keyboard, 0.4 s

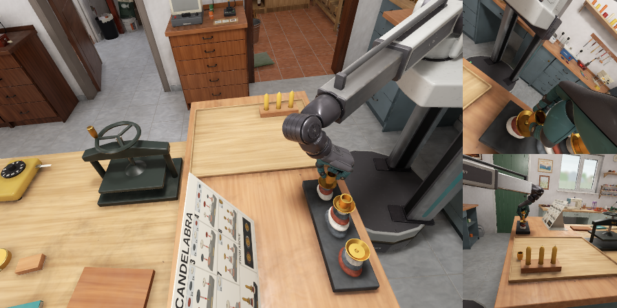R 237 599 466, 0 100 0, 100 0 2, 20, tips 15 28 122, 24 61 123, 6 65 123, -8 29 64, -17 31 56. Base. Camera 1532, -7 72 69, 100 9 0

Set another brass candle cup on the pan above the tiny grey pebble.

> f13 w4 x16
